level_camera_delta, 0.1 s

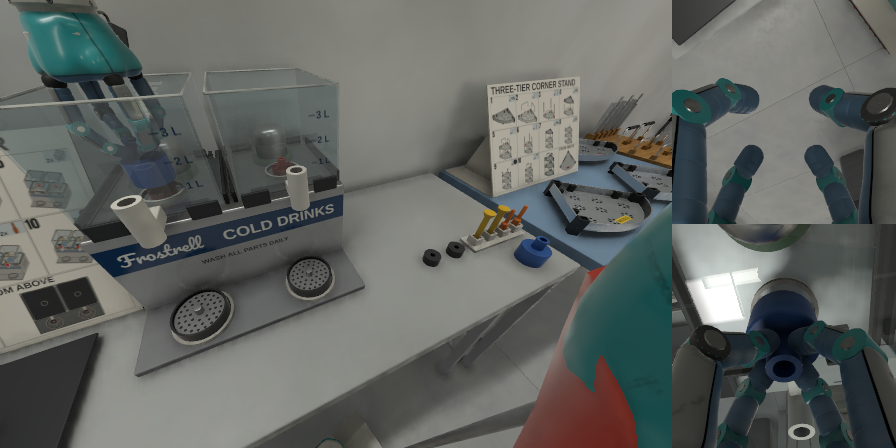R -258 109 288, 0 100 1, 86 1 -51, 13, tips 0 -13 121, 13 0 122, 0 14 122, -14 0 122. L -458 160 -195, -1 100 1, 79 0 62, 45, tips 0 30 123, 29 0 123, 0 -29 123, -29 0 123. Base. Head -38 40. Camera 1104, 0 64 77, 100 0 0

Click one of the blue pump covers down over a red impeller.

R500509500500500500487t500518489i476500483m500473481r525500483 L500500500500500500501i501500500m500499500r499500500 B500500500
